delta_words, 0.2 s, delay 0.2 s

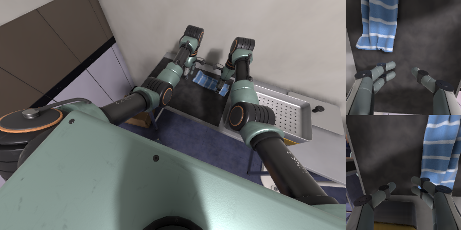R 266 533 443, -9 99 -11, 46 14 88, 33, tips 0 -25 146, 12 24 146, -12 24 147. L 98 533 557, 2 100 4, -46 4 -88, 33, tips 0 26 145, 12 -25 146, -12 -24 147. Base. Camera 1426, 0 89 45, 100 0 0

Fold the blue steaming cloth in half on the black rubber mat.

R left 2 tipaway 0 close 1t500500500i500500500m500500500 L left 1 tipaway 0 open 1t500500500i500500500m500500500 B508469504
